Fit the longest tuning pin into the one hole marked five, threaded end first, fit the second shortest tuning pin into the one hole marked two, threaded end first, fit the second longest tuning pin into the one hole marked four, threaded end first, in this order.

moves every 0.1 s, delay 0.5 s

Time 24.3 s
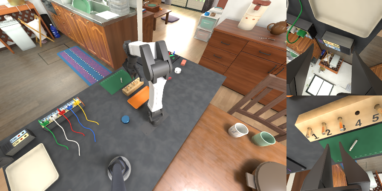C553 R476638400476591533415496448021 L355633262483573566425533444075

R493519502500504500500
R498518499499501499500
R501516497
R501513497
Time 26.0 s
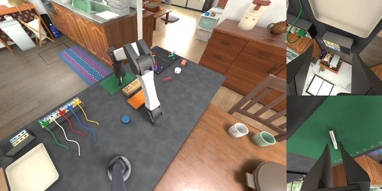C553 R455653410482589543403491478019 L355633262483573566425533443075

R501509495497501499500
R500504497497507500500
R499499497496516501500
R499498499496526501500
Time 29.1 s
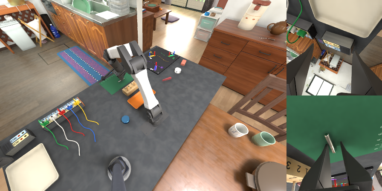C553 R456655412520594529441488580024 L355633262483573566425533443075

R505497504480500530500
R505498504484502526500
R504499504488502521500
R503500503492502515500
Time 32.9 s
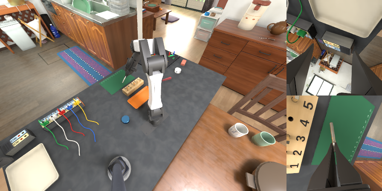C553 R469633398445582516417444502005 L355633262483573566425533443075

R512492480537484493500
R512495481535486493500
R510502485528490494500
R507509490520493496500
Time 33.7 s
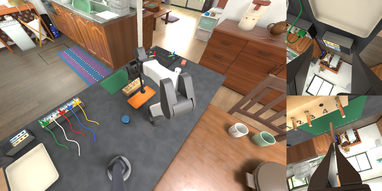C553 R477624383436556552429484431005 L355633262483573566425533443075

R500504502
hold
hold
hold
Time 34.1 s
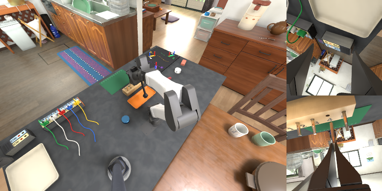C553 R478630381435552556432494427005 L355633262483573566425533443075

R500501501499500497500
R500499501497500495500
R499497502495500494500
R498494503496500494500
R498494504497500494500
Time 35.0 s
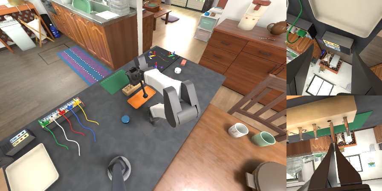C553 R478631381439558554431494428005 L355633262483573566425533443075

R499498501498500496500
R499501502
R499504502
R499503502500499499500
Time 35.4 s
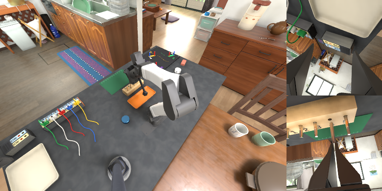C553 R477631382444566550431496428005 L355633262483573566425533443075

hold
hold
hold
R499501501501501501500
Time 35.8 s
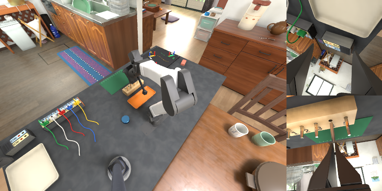C553 R477632382446569548431496428005 L355633262483573566425533443075

R499503502
R499507501500501501500
R499509501
R499510500
R499510500
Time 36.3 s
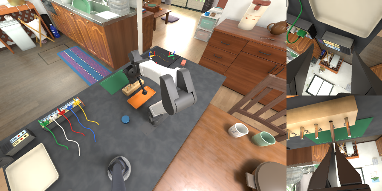C553 R477632382446569548431496428005 L355633262483573566425533443075

hold
R501511498
hold
hold
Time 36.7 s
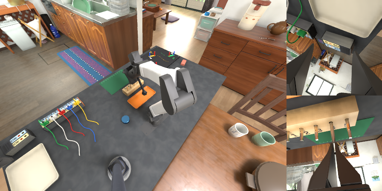C553 R477633383446568549430496428005 L355633262483573566425533443075

R501499496497500499500
R501488496499501499500
R502485495
R501486498500500500500
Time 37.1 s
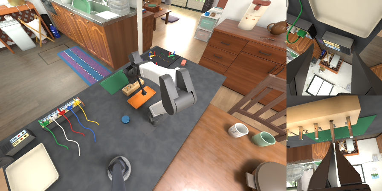C553 R476633384445566551430497428005 L355633262483573566425533443075

R500493500
R498497501
R498498501
R499499501
hold
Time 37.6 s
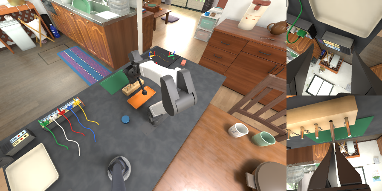C553 R477631382447569549430496429005 L355633262483573566425533443075

hold
R498504500500500501500
R497508499499499502500
R497509500
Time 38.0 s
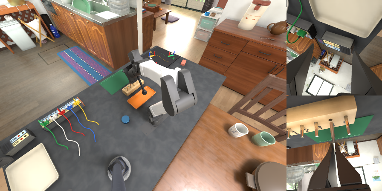C553 R477631382446568549430496429005 L355633262483573566425533443075

R497508500
R498507501
R498508500
R499509500
R500510499
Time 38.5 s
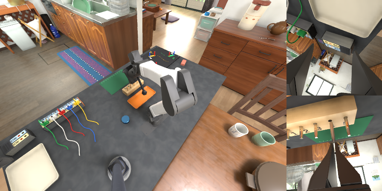C553 R477632382445568549430495429005 L355633262483573566425533443075

hold
hold
R501510495
hold
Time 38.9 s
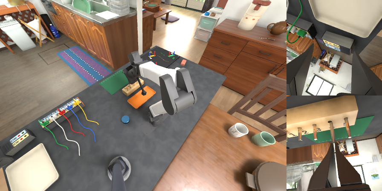C553 R476633383445567550430496428005 L355633262483573566425533443075

R501508496
R501498497498501499500
R501488498499501499500
R502485497
R501485499
R501492500
R500498501
hold
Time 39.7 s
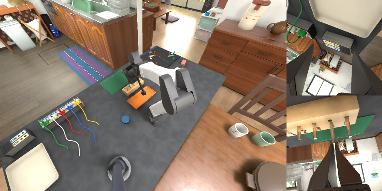C553 R476633383445567550430496429005 L355633262483573566425533443075

R500500500501501500500
hold
hold
R501503500500500500500
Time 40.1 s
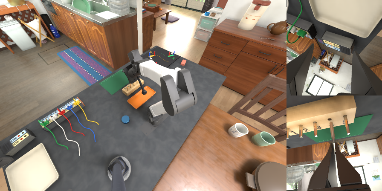C553 R477630382446568549430495429005 L355633262483573566425533443075

R502506500500499500500
R502509500
R502511501499499500500
R501511502
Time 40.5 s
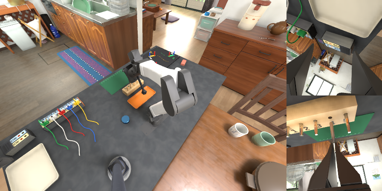C553 R477630383446567550429496429005 L355633262483573566425533443075

R500509502
R500508501
R500509501
hold
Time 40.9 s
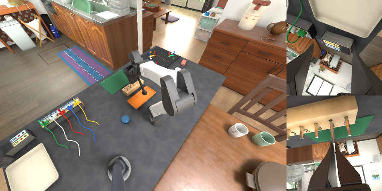C553 R477632383446568550430496429005 L355633262483573566425533443075

R501510500
hold
hold
R500498498499500499500
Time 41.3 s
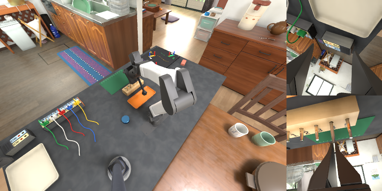C553 R477633383445567550430495429005 L355633262483573566425533443075

R498488497500501500500
R499489497500501500500
R499493498
hold
R499496501
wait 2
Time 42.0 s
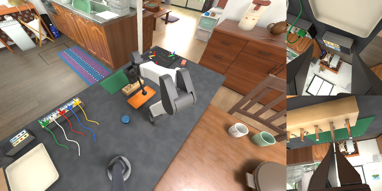C553 R477633383445568549430495429005 L355633262483573566425533443075

R497496503501501500500
R495495505
R496499505
R498503503500501500500
hold
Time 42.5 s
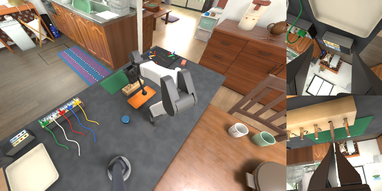C553 R477632382445568549430495429005 L355633262483573566425533443075

R499503501
hold
R500503500
hold
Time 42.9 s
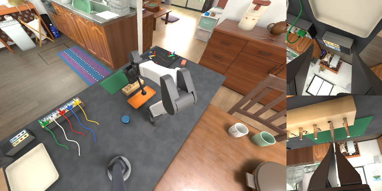C553 R476632382446568549429495430005 L355633262483573566425533443075

R502503501501500500500
R503504502502500501500
R501507502
R500507502500500500500
R501509499
R502510498
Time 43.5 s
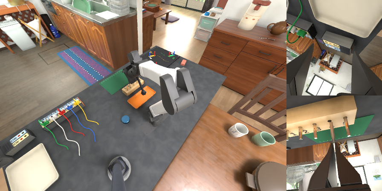C553 R476632383446568550429495430005 L355633262483573566425533443075

R502511498
hold
hold
hold
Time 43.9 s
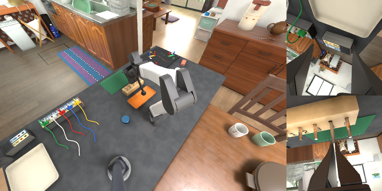C553 R476633384445566551429496429005 L355633262483573566425533443075

R503499497498500499500
R503488497499500499500
R503485497
R502485499
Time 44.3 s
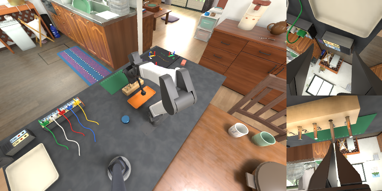C553 R476633384445565552429496429005 L355633262483573566425533443075

R501492502
R500498503
R500500503
hold
hold
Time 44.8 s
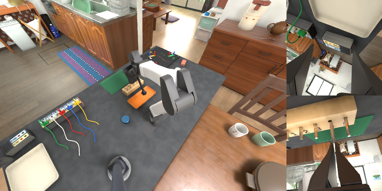C553 R477631382446568550429495430005 L355633262483573566425533443075

hold
R502506500500500499500
R502510499499499499500
R502511500
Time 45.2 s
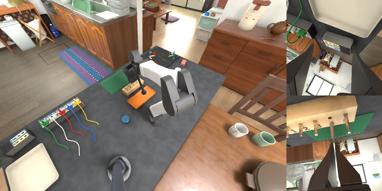C553 R477630383445566551429496430005 L355633262483573566425533443075

R501509501
R499508502500500500500
R499508501
R500509501
R501510501
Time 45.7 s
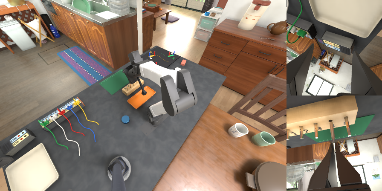C553 R477633383446567550429496429005 L355633262483573566425533443075

R501511500
hold
hold
hold
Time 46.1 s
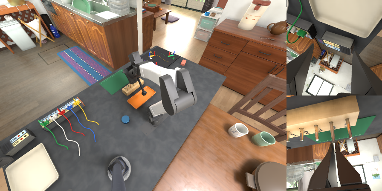C553 R477633383445567551429496429005 L355633262483573566425533443075

R500500497498500499500
R499490496499500499500
hold
R499494499501501500500
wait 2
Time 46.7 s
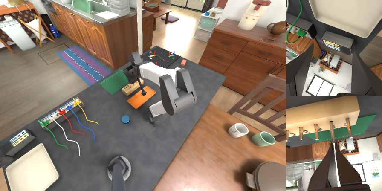C553 R477633384445566551430496429005 L355633262483573566425533443075

hold
R500498501501500501500
R502500501501501502500
R501500501502501503500
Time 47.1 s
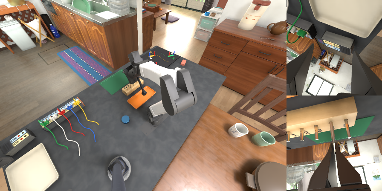C553 R477632382446568550429495430005 L355633262483573566425533443075

R501499500502501503500
R501499500502500502500
R500499499502500502500
R500499499502500503500
R500498500502500503500
R500498500502500503500
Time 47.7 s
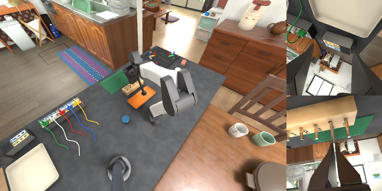C553 R477632383445566551429495430005 L355633262483573566425533443075

R499499500502500502500
hold
hold
R500501501501501502500
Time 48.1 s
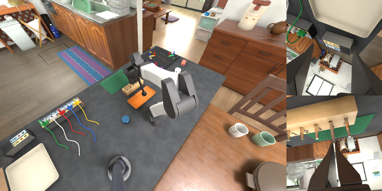C553 R477632382444564552429495430005 L355633262483573566425533443075

R500502501502500502500
R500503501
R499504501
R499504501
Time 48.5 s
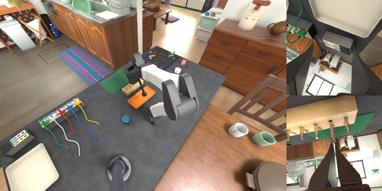C553 R477631382443563553429495430005 L355633262483573566425533443075

R499505501501500501500
R500506499
R501506498499500500500
hold
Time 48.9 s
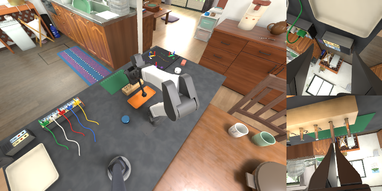C553 R477632382443562554429495430005 L355633262483573566425533443075

hold
R501509499499501500509
R502514500
R501516499
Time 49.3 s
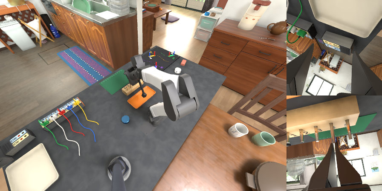C553 R477634383442561555429496430005 L355633262483573566425533443075

R499515498499500499500
R500512498
R500510498
R501508498
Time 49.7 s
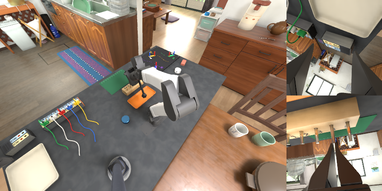C553 R477636383443561555429496430005 L355633262483573566425533443075

hold
R501506498499500499500
hold
R501506498499500499513
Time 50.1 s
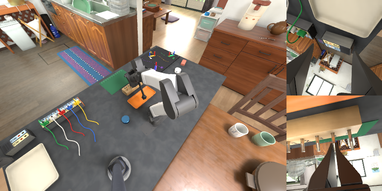C553 R477638383443561555429496430005 L355633262483573566425533443075

hold
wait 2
R501503498
R503490497500500500500
R505476496500500500508
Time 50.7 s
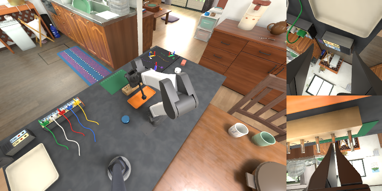C553 R477639382442561555429496430018 L355633262483573566425533443075

R503465496497499496500
R501462497494499492507
R500467498491500490500
R499475496489501491504
R499483496489501492500
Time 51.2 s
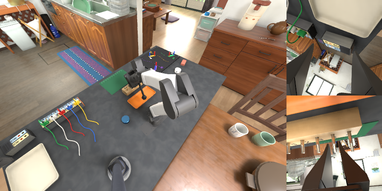C553 R477639382443561554429496430018 L355633262483573566425533443075

R500487496492500493500
R500490498494500495500
R500492499496500497503
R499494500497500498500
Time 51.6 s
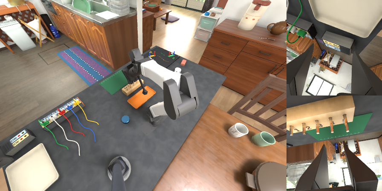C553 R478626381449571548428496430037 L355633262483573566425533443075

R499495500
hold
R500498501500500499500
hold
